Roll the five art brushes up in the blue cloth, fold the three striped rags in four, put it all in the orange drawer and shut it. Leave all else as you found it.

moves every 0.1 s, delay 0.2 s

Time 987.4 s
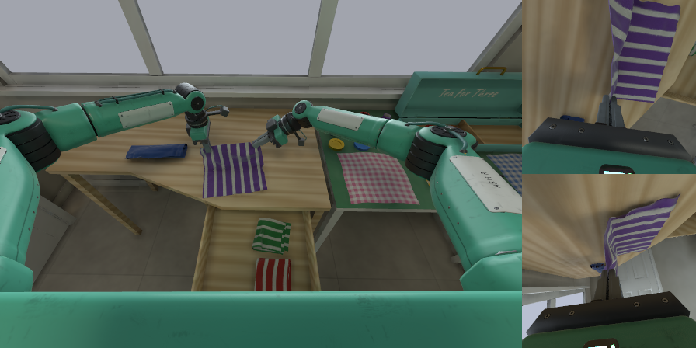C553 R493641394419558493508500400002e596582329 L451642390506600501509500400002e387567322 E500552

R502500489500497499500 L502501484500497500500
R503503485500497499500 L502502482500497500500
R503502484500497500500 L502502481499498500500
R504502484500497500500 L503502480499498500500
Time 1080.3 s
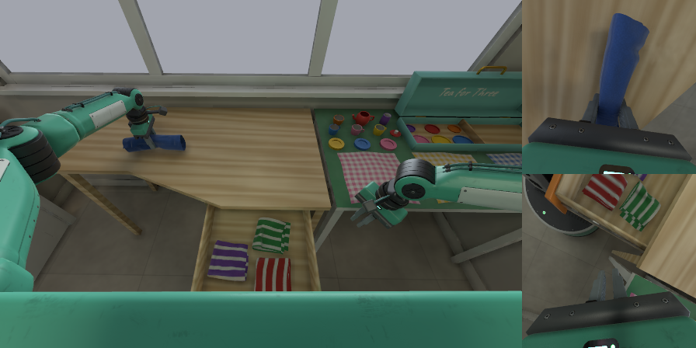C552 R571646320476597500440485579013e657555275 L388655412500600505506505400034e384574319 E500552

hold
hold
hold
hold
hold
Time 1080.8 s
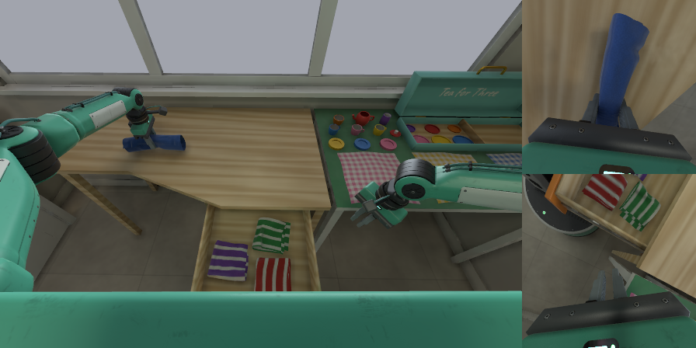C552 R571646320476597500440485579013e657555275 L388655412500600505506505400034e384574319 E500552

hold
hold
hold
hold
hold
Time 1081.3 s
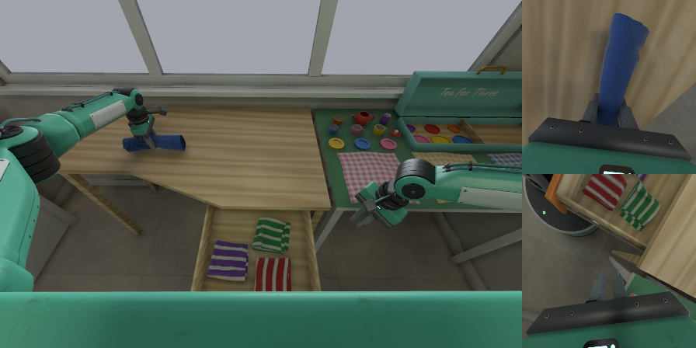C552 R571646320476597500440485579013e657555275 L388655412500600505506505400034e384574319 E500552

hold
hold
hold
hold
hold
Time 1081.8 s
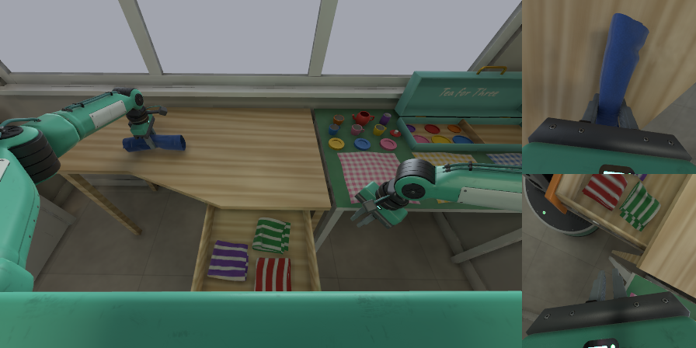C552 R571646320476597500440485579013e657555275 L388655412500600505506505400034e384574319 E500552

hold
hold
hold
L504498497500501500500
L507498496500502500500
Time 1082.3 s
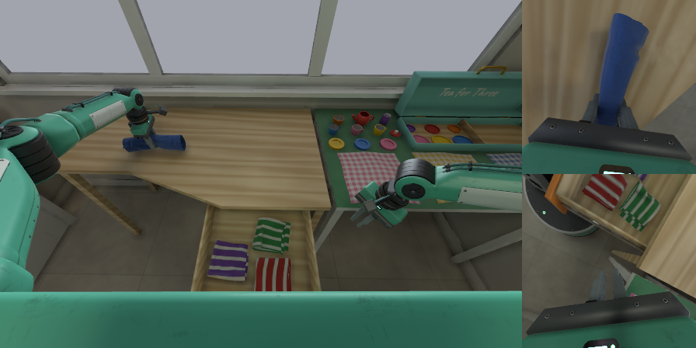C552 R571646320476597500440485579013e657555275 L388655412500600505506505400034e384574319 E500552

L510497495499503500500
L513497494499503500500
L515497493499504500500
L516497492499505500500
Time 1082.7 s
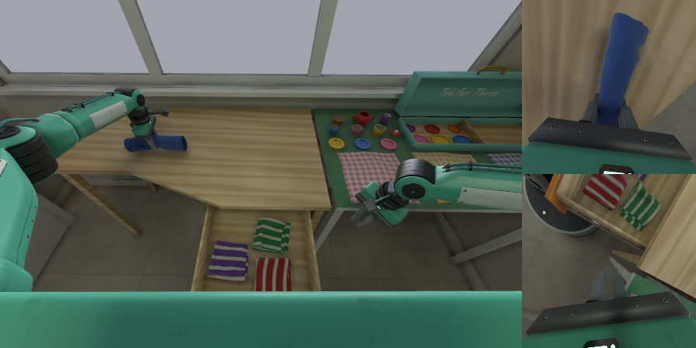C552 R571646320476597500440485579013e657555275 L392654411499600504502504400034e383574319 E500552

L518496491499505500500
L520496491499506500500
L521496490499506500500
L522496489499507500500
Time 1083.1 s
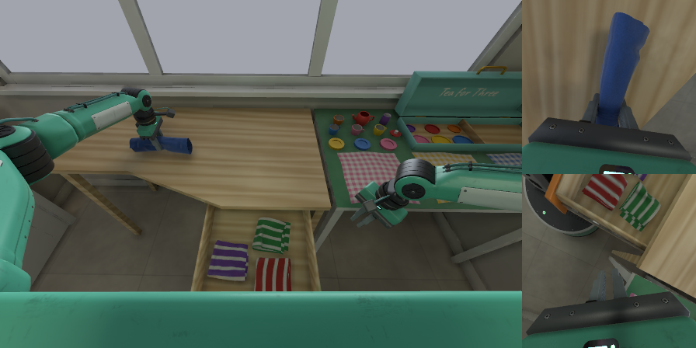C552 R571646320476597500440485579013e657555275 L398653408499600503496503400034e382573318 E500552

L523497488499507500500e500496500
L524497488499507500500e502497502
L525497488499507500500e502498501
L526497488499507499500e502499501
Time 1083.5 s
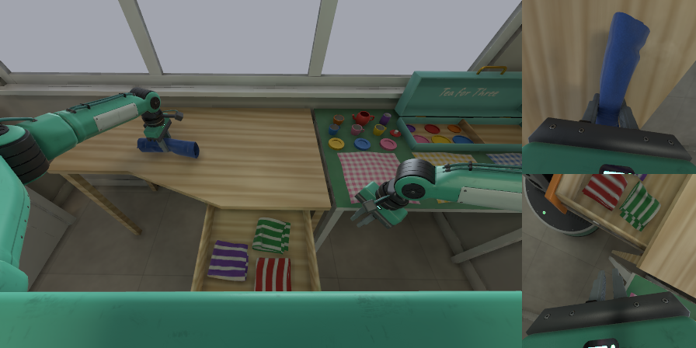C552 R571646320476597500440485578013e657555275 L407652404499600502486502401034e381571318 E500552

L526497487499508499500e503499503
L526496487499508500500
L525497487499507500500
L524498488499507500500
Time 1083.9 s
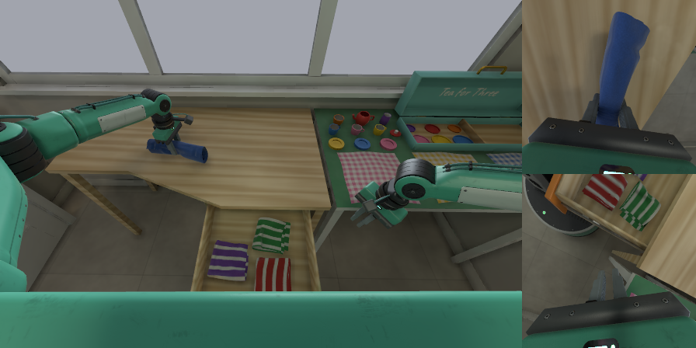C552 R571646320476597500440485578013e657555275 L418651399500600501475500403034e381570318 E500552

L524499488500507499500
L524499488500507499500
L523499487500507500500
L523498487500507500500e505498503
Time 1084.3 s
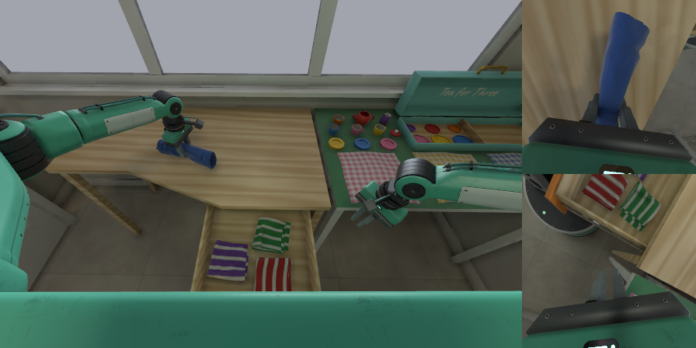C552 R571646320476597500440485578013e657555275 L429651395500600500466500406034e381570319 E500552

L524498486500507500500e506498504
L524499487500507499500e507499505
L525500486500508499500
R499499499 L526499486500508499500
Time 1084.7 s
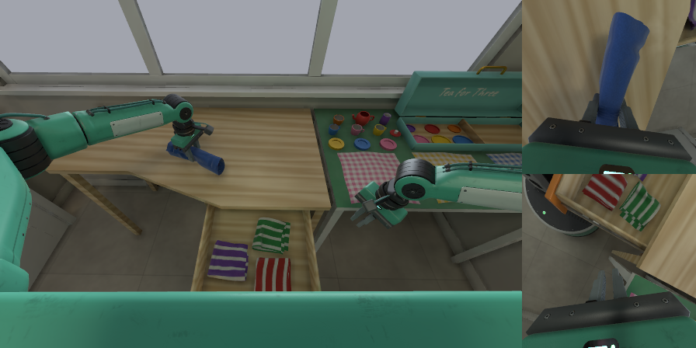C552 R571646320476597500440485578013e657555275 L438651390500600500456500410034e383570320 E500552

L527498485500508500500
L527499485500508500500
L527499484500508499500
L528499483500508499500
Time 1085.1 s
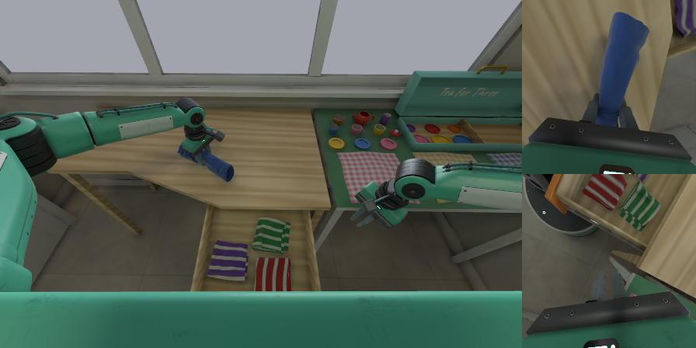C552 R571646320476597500440485579013e657555275 L451651384500600500445500416034e386570322 E500552

L527499484500508499500
L527499484500508499500e512498507
L527499483500508499500e514499508
L527498483500508499500
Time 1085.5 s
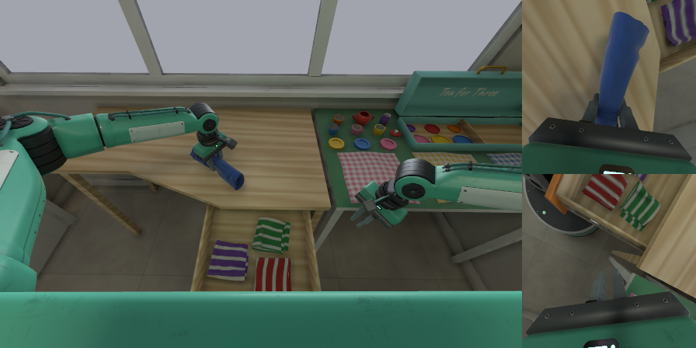C552 R571646320476597500440485578013e657555275 L461651378501600500437501423034e390571324 E500552

L527499483500508499500
L524499484500508500500
L515499489500505500500
hold
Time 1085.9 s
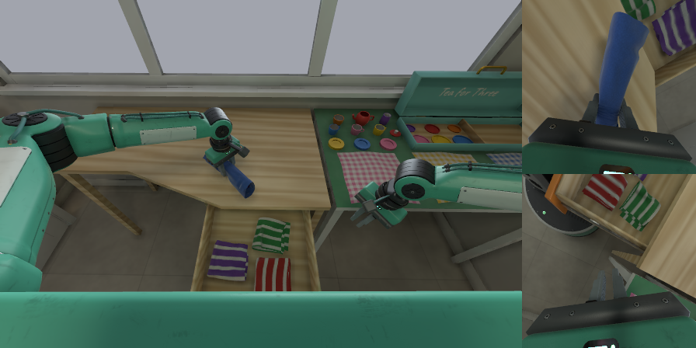C552 R571646320476597500440485579013e657555275 L474651371502600500427501431034e395571327 E500552

hold
R499499499
hold
hold
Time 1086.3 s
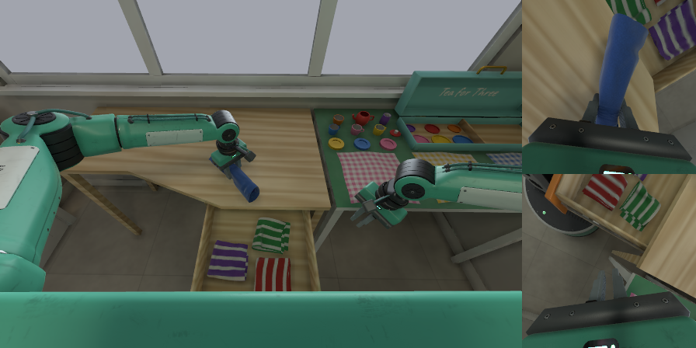C552 R571646320476597500440485579013e657555275 L475651370502600500426501433034e396571327 E500552

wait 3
L508499493500503500500
L517498487501507499500
L523498483501508499500
L523498482500508499500
